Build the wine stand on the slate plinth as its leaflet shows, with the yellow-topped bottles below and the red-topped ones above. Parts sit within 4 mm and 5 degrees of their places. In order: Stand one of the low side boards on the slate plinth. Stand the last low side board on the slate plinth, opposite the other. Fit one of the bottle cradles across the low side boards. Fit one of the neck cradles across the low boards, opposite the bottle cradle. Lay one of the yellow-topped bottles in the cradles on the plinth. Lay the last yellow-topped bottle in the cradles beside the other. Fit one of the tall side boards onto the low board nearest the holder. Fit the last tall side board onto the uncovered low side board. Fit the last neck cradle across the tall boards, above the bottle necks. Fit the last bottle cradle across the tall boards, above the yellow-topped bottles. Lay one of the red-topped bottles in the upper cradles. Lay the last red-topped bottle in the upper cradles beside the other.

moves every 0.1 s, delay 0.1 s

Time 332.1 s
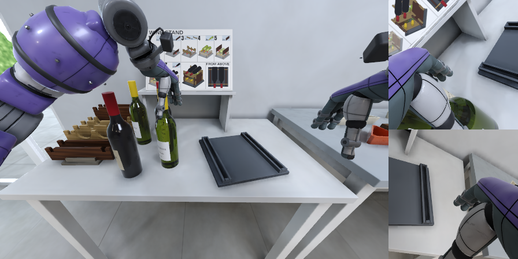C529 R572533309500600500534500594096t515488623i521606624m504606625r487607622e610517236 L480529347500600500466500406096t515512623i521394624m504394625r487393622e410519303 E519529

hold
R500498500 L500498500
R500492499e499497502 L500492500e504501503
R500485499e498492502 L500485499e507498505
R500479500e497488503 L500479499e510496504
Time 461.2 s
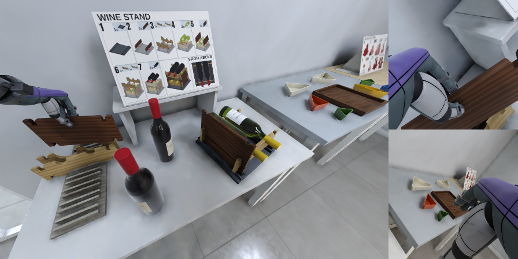C543 R608525304522592532553461576096t515488623i521606624m504606625r487607622e622523213 L399563336499600501507501400007t515466625i522444626m504444625r487445621e373531244 E500543

L514498502
hold
L500499500t499481493
hold
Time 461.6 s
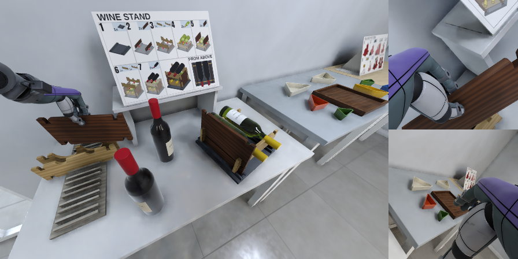C543 R608525304522592532553461576096t515488623i521606624m504606625r487607622e622523213 L406563337499600501506501400007t515466625i522444626m504444625r487445621e374534248 E500543

hold
B501497503
B503493507
B506487513
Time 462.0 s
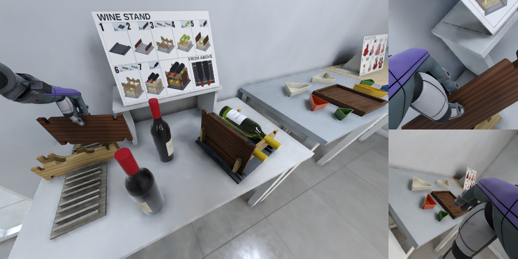C543 R608525304522592532553461576096t515488623i521606624m504606625r487607622e623523213 L407563337499600501506501400007t515466625i522444626m504444625r487445621e374534248 E500543

B508482518
B510478524
B512474528
B514470532
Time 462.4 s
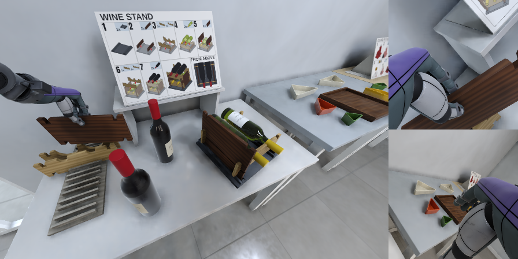C543 R608525304522592532553461576096t515488623i521606624m504606625r487607622e623523213 L407563337499600501506501400007t515466625i522444626m504444625r487445621e374534248 E500543

B516466536
B517464538
B518463539
B518463540
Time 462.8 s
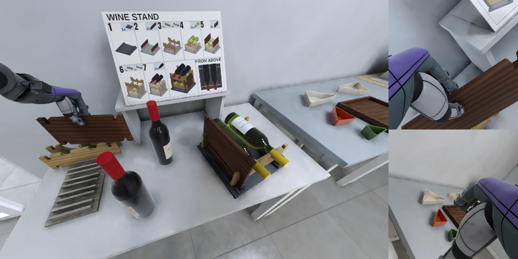C543 R608525304522592531553461576096t515488623i521606624m504606625r487607622e622523213 L406563337499600501506501400007t515466625i522444626m504444625r487445621e374533248 E500543

B519462541
B518463540
B518464539
B517465537
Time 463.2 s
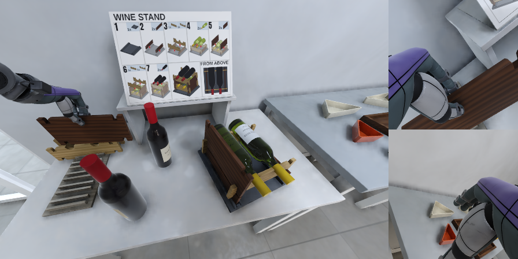C543 R608525304522592531553461576096t515488623i521606624m504606625r487607622e622523213 L406563337499600501506501400007t515466625i522444626m504444625r487445621e374533247 E500543

B515468534
B513472530
B511475527
Lt498481493m500503498 B509479522
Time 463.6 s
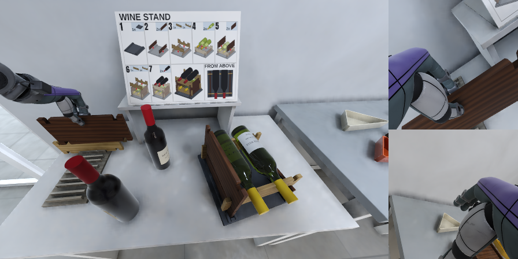C543 R608525304522592531553462576096t515488623i521606624m504606625r487607622e622523213 L406563337499600501506501400007t515466625i522444626m504444625r487445621e373533247 E500543

B507484517
B505489511
B503494506
hold
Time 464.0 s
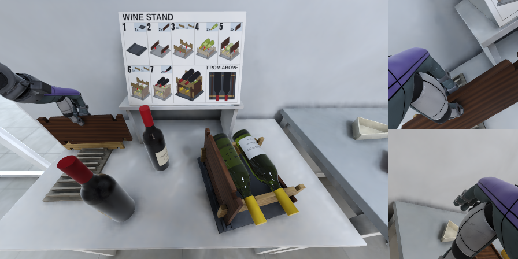C543 R608525304522592531553462576096t515488623i521606624m504606625r487607622e622523213 L406563337499600501506501400007t514466625i522444626m504443625r487444622e373533247 E500543

hold
hold
L503494494
L507487487500501500500
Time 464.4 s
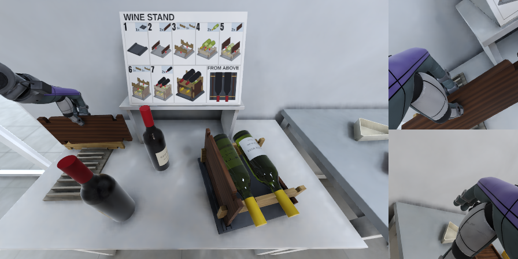C543 R608525304522592532553461576096t515488623i521606624m504606625r487607622e623523213 L406563337499600501506501400007t514466625i522444626m504443625r487444622e374534248 E500543

L513478476499504501500
L520471467498509501500
L528468463497513501500
L535469464497515501500
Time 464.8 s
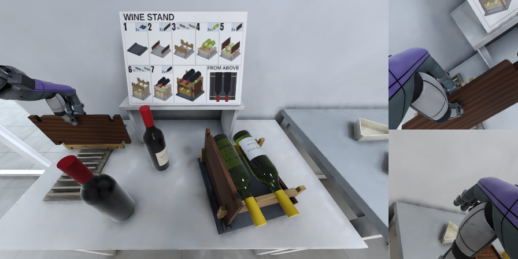C543 R608525304522592532553461576096t515488623i521606624m504606625r487607622e622523213 L411555328498600500500500400007t514466625i522444626m504443625r487444622e372530244 E500543

L542475469496516500500
L549480473496515500500
L554485478497514500500
L555490483498512499500
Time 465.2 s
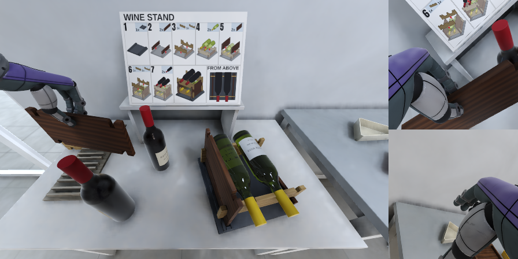C543 R608525304522592532553461576096t515488623i521606624m504606625r487607622e622523213 L428545314497600496479496402007t514466625i522444626m504443625r487444622e374529248 E500543

L558493486498511499500
L558495489498509499500
L559495490498509499500
L559495492499508499500
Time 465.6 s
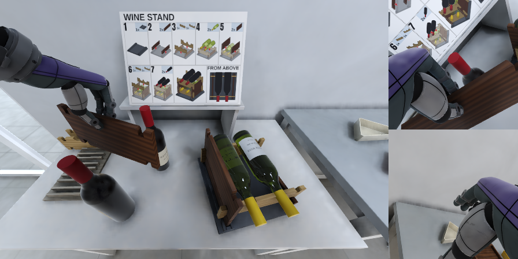C543 R608525304522592531553461576096t515488623i521606624m504606625r487607622e622523213 L451542308497600495464494407007t514466625i522444626m504443625r487444622e383532268 E500543

L558496493499509499500
L558496494499510499500
L559495495499511499500
L558494496500512499500t500481494m501503500r501504498
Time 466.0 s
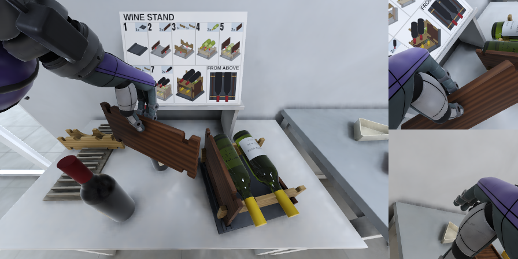C543 R608525304522592531553461576096t515488623i521606624m504606625r487607622e622523213 L472540305497600494454493412007t514466625i522444626m504443625r487444622e401530288 E500543

L558495497500513499500
L559495499500514499500
L559496502501515499500
L558498504502515499500
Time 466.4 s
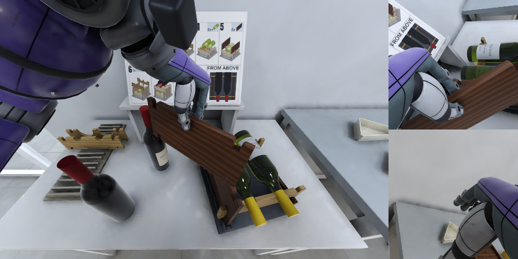C543 R608525304522592531553461576096t515488623i521606624m504606625r487607622e622523213 L499538303496600494437492423007t514466625i522444626m505443626r488444621e422527300 E500543

L558501507502516499500
L557504510502516499500
L557507512503516498500
L555510514503516498500
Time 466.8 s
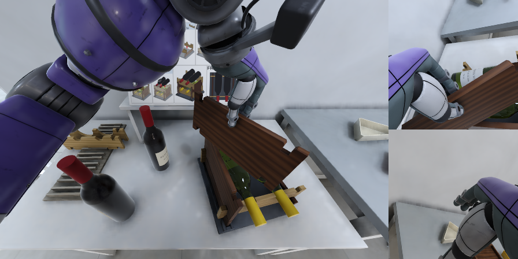C543 R608525304522592531553461576096t515488623i521606624m504606625r487607622e622523213 L520538305495600496423494436007t514466625i522444626m505443626r488444621e442526304 E500543

L554513515502516498500
L554516515501517498500
L553520514501518497500
L552525514501518497500
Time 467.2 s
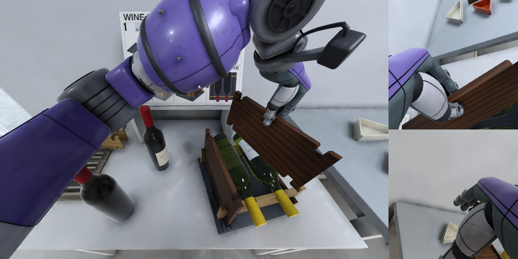C543 R608525304522592531553461576096t515488623i521606624m504606625r487607622e622523213 L546544310496600500409496458007t514466625i522444626m505443626r488444621e459528304 E500543

L545530512500517498500
L540536510500515498500
L529536508500511498500
L516533505500507498500t501481493m500503498r500503499
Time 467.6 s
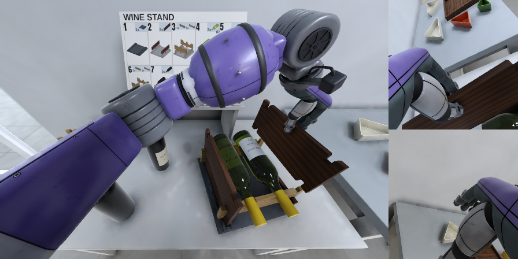C543 R608525304522592531553461576096t515488623i521606624m504606625r487607622e622523213 L564554314498600500402498479007t514466625i522445626m505443626r488444621e474533300 E500543

L505521503
L500509501
hold
hold
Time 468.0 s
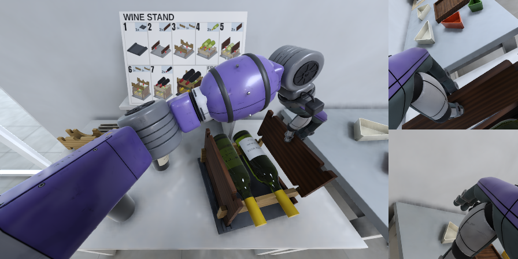C543 R608525304522592532553461576096t515488623i521606624m504606625r487607622e622523213 L570565316500600500401500488007t514466625i522444626m505443626r487444622e478538298 E500543

hold
L500500501500499500500
L501502502499497500500
L501503502499495499500
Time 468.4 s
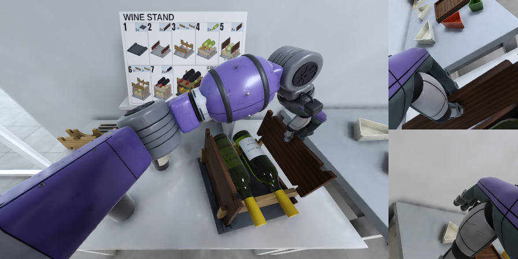C543 R608525304522592532553461576096t515488623i521606624m504606625r487607622e622523213 L570566316500600500401500487007t514466625i522444626m505443625r487444622e477539298 E500543

L501503502499494499500
L501503501
L501503500500498500500
L500505500
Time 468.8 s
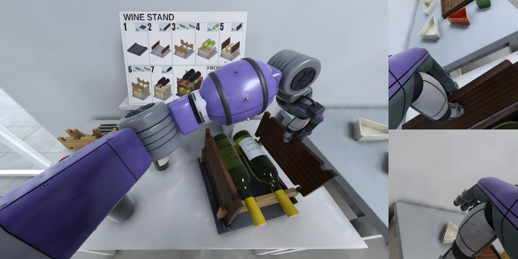C543 R608525304522592532553461576096t515488623i521606624m504606625r487607622e622523213 L571567317501600499402500481007t514466625i522444626m505443625r487444622e477540298 E500543

L500506500
L500508500
L500508500
L500509500
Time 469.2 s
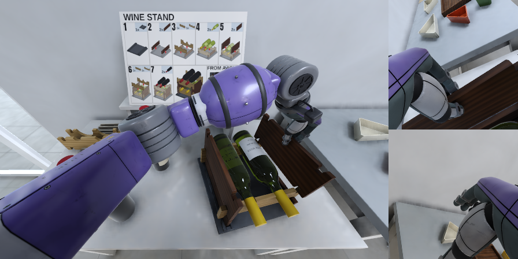C543 R608525304522592532553461576096t515488623i521606624m504606625r487607622e622523213 L571569317501600499402500480007t514466625i522444626m505443625r487444622e477541298 E500543

L500508500
L500508500
L499508500
L499509501
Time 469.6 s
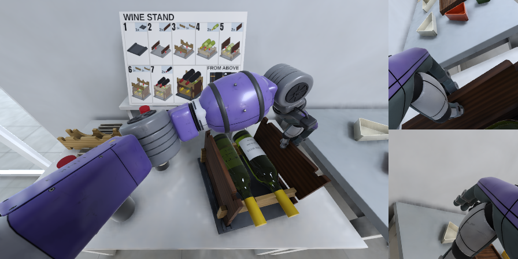C543 R608525304522592532553461576096t515488623i521606624m504606625r487607622e622523213 L571573316501600499402501480007t515466625i522444626m505443625r487444622e477543297 E500543

L499511502
L500507501
hold
hold
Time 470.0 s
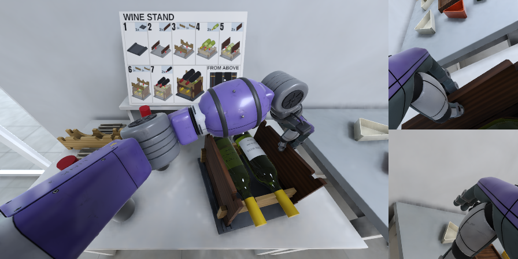C543 R608525304522592532553461576096t515488623i521606624m504606625r487607622e622523213 L571577317501600499402501480007t515466625i522444626m505443625r487444622e476545297 E500543

L500501500
Lt500482494
Lt500491497i499506498m500501499r501502499
Lt500501500i500499500m500499500r500499500e499495502
hold
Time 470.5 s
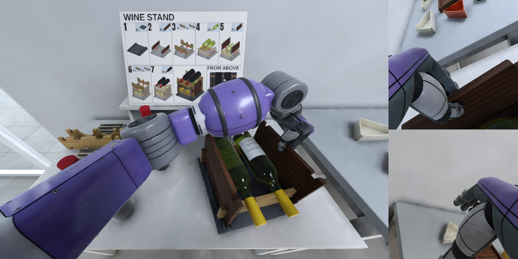C543 R608525304522592532553461576096t515488623i521606624m504606625r487607622e622523213 L571577317501600499402501480007t515466625i522444626m505443625r487444622e476545297 E500543

L500500500t500501500i500498500m500498500r500498500e498492503
L500499500t500501500i500498500m500497500r500497500e498493502
Lt500503500i500497500m500496500r500496500e498492502
L500493499t500507499i500490499m500492500r500491500e498488503
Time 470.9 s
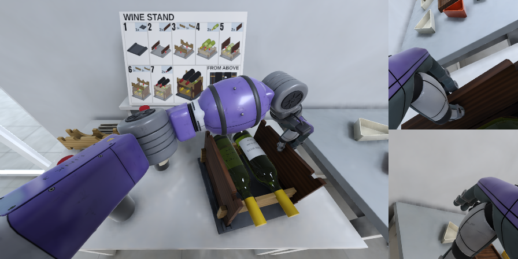C543 R608525304522592532553461576096t515488623i521606624m504606625r487607622e622523213 L571577317501600499402500480012t515469625i522442626m505441625r488441622e475542298 E500543

L500484500t500505499i500492499m500495500r500494500e498481504
L498475501t500502500i499496500e496473505
L493473503500498501500t500501500i499498500m500497500r500497500e493466506
L482473507500495502500e483467507
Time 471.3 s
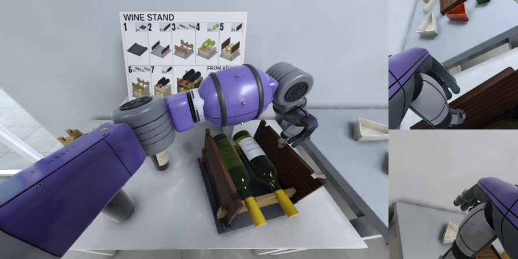C543 R608525304522592532553461576096t515488623i521606624m504606625r487607622e622523213 L571571317501600499402500480025t514474624i522434626m504435625r487434622e474535300 E500543

L468474512500492502500
L458477516500490503500
L452479518500488504500
L450481518500487504500
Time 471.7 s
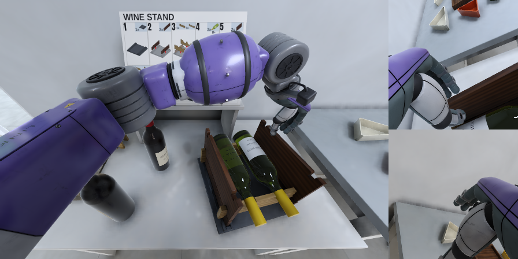C543 R608525304522592532553461576096t515488623i521606624m504606625r487607622e622523213 L562562320498600499404498472027t514474624i521433625m504432625r487432622e464524303 E500543

L450482518500487504500
L449483519501488504500e463485500
L450484518501489504500
L450484518500489503500
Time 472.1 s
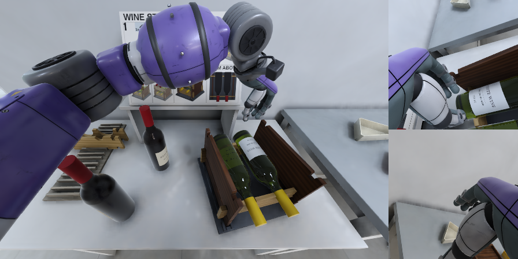C543 R608525304522592532553461576096t515488623i521606624m504606625r487607622e622523213 L538553329493600500412493453027t514475624i521433625m504432625r487431622e448519304 E500543

L450485517500489503500
L448486517500489502500
L447488516500489502500e464494491
L447490516500490501500e464494489
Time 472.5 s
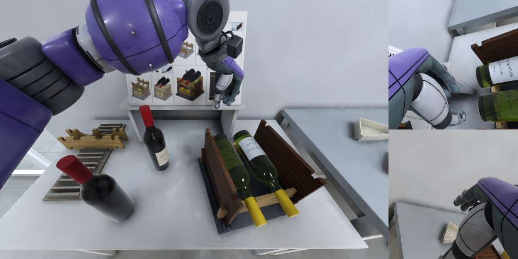C543 R608525304522592532553461576096t515488623i521606624m504606625r487607622e622523213 L520547335489599499420491441027t514475624i521433625m504432625r487431622e433516302 E500543

L447492515500490501500e464495487
L444495514501489500500
L445498512501489500500
L443500512501489499500
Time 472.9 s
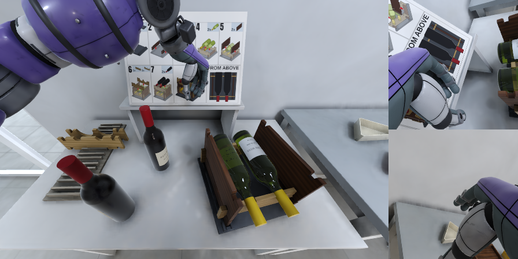C543 R608525304522592532553461576096t515488623i521606624m504606625r487607622e622523213 L495543343489599498431491428027t514475624i521433625m504432625r487431622e418515297 E500543

L444502510501490499500
L443504509501490499500
L444506507501490499500e467507476
L445508505501490498500e469504474
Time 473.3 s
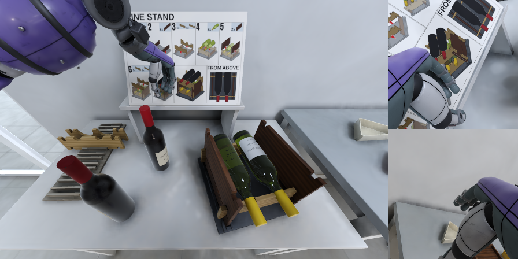C543 R608525304522592532553461576096t515488623i521606624m504606625r487607622e622523213 L471544347491600498442493419027t514475624i521433625m504432625r487431622e403518289 E500543

L445509502501490498500
L445511500501490499500
L444515498500490499500
L446515497501490499500
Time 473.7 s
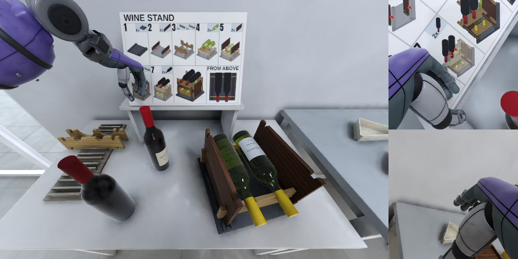C543 R608525304522592532553461576096t515488623i521606624m504606625r487607622e622523213 L449548349494600498455496411027t514475624i521433625m504432625r487431622e390522278 E500543

L447518497501491499500
L447521498501491499500
L448523499501490499500
L449525500501490499500
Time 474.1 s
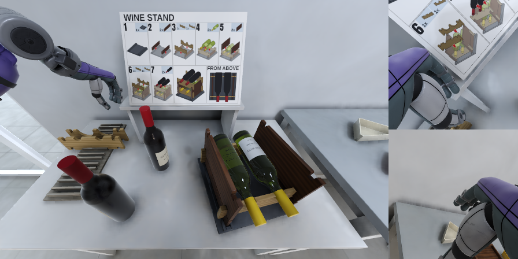C543 R608525304522592532553461576096t515488623i521606624m504606625r487607622e622523213 L427555348496600499467498406027t514475624i521433625m504432625r487431622e381526266 E500543

L449527502500490499500
L452528504500490499500e493503484
L452531506501490500500
L454532507501490500500
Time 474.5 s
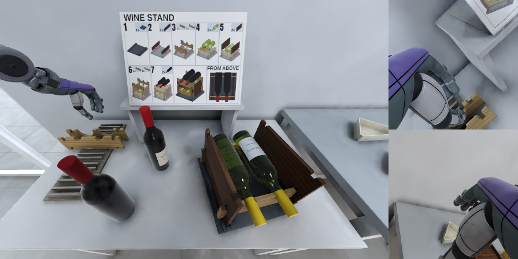C543 R608525304522592532553461576096t515488623i521606624m504606625r487607622e622523213 L406566349499600499481498402027t514475624i521433625m504432625r487431622e377529257 E500543

L455535507500490499500
L459537508501491499500
L465540507501492500500
L474539505501494500500
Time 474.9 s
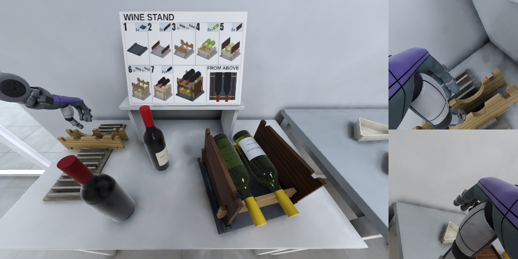C543 R608525304522592532553461576096t515488623i521606624m504606625r487607622e622523213 L388580352500600499494499400027t514475624i521433625m504432625r487431622e376531255 E500543

L485532504
L493519502500499500500
L498508500
L500502500
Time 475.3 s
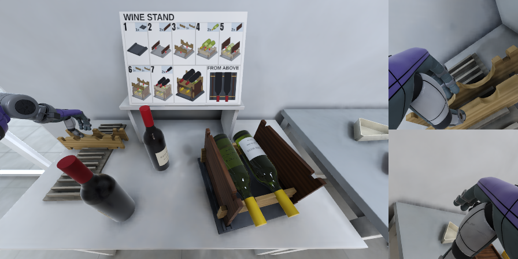C543 R608525304522592532553461576096t515488623i521606624m504606625r487607622e622523213 L380593354500600500500500400027t514475624i521433625m504432625r487431622e377535256 E500543

hold
hold
L500504499
L500511498501499501500t501499500i500501500r500501500
L499516498t501495500i500505500m500505500r500505500
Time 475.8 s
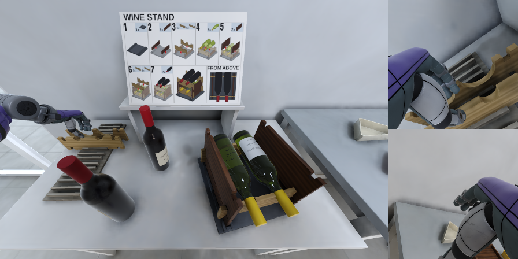C543 R608525304522592532553461576096t515488623i521606624m504606625r487607622e622523213 L380594354500600500500500400027t514475624i521433625m504432625r487431622e377536256 E500543

L500518500
L500518500t500496500i500505500m500505500r500505500
L500518500t500496500i500505500m500505500r500505500
L499513500i500505500m500505500r500505500e501500503
